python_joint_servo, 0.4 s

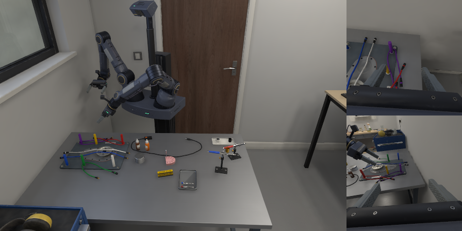R joints 89 11 -7 135 64 80 11, 237 -384 244, 90 30 -33, 32 -95 1, 110. L joints -1 55 37 110 72 -16 55, 452 -134 179, 31 -64 -71, -90 -43 0, 80. Torso joints 581. Base. Camera 1440 993 972, -76 -43 -49, -48 88 -3
right.servo_j([1.555, 0.196, -0.126, 2.357, 1.114, 1.389, 0.189])
right.gripper.move(0.110)
left.servo_j([-0.019, 0.965, 0.639, 1.914, 1.253, -0.271, 0.957])
left.gripper.move(0.080)
torso.move(0.581)
base.move(0.000, 0.000, 0.000)

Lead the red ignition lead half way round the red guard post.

right.servo_j([1.554, 0.196, -0.125, 2.357, 1.115, 1.388, 0.189])
left.servo_j([-0.015, 0.807, 0.600, 2.000, 1.448, -0.190, 0.825])
